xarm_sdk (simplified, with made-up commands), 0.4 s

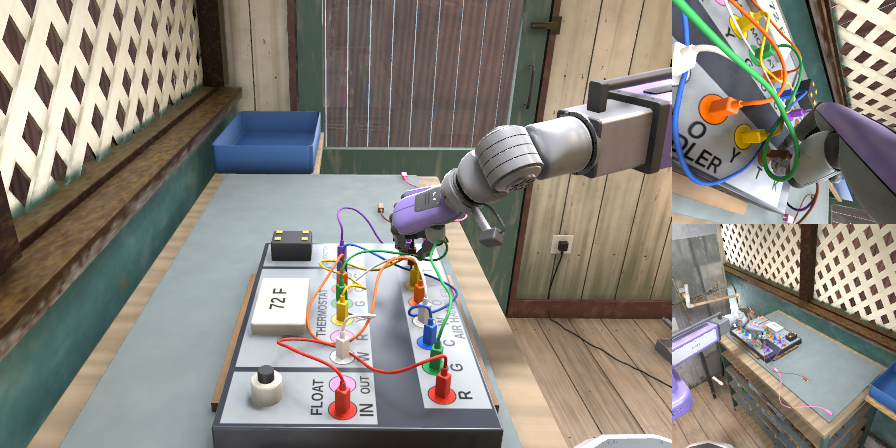R 652 70 84, -11 -48 -87, 98 -19 -2, 0, tips 15 41 122, 16 65 123, 7 34 75, -8 30 69, -17 31 61. Base. Camera 790 829 467, -2 -92 -40, -100 2 0
arm.set_servo_cartesian([652.3, 69.9, 84.4, -178.8, 29.2, 79.4])
arm.set_gripper_position(0)
arm.move_thumb(14.8, 41.0, 122.4)
arm.move_index(15.5, 64.9, 122.6)
arm.move_middle(6.7, 33.6, 74.8)
arm.move_ring(-8.0, 29.6, 69.0)
arm.move_little(-17.2, 31.2, 61.1)
base.move(0.0, 0.0, 0.0)

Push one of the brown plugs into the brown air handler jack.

arm.set_servo_cartesian([651.0, 68.1, 83.2, -179.1, 11.4, 79.3])
arm.move_thumb(15.8, 49.4, 118.9)
arm.move_index(16.6, 56.3, 121.1)
arm.move_middle(6.7, 32.6, 74.8)
arm.move_ring(-8.0, 29.6, 65.8)
arm.move_little(-16.2, 31.2, 60.6)
